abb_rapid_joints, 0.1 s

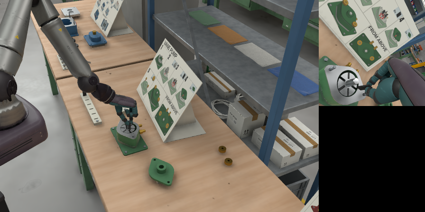R joints -33 59 -39 125 11 -24 27, 468 -110 112, -2 -27 -96, 90 -42 9, 0, tips 15 37 124, 17 51 126, 6 44 68, -10 41 61, -22 40 55. Torso joints 805. Base. Camera -226 -866 927, 61 53 -59, 66 -75 1
MoveAbsJ [-33.0,59.4,-39.2,124.8,11.3,-23.6,27.2], vmax, fine, tool0;
g_MoveTo 0.0;
Set_thumb [15.1,36.7,124.3];
Set_index [17.1,51.4,125.7];
Set_middle [6.3,43.6,68.0];
Set_ring [-10.3,41.0,60.6];
Set_little [-21.6,39.9,55.0];
Set_torso [805.3];
Set_base [0.0,0.0,0.0];

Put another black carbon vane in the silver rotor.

MoveAbsJ [-33.5,60.2,-39.2,124.2,12.9,-22.7,27.9], vmax, fine, tool0;
Set_thumb [16.5,42.7,122.5];
Set_index [17.7,46.9,124.4];
Set_middle [6.2,43.6,68.3];
Set_ring [-10.4,41.2,60.5];
Set_little [-21.1,39.4,55.6];
Set_base [0.0,0.2,0.0];
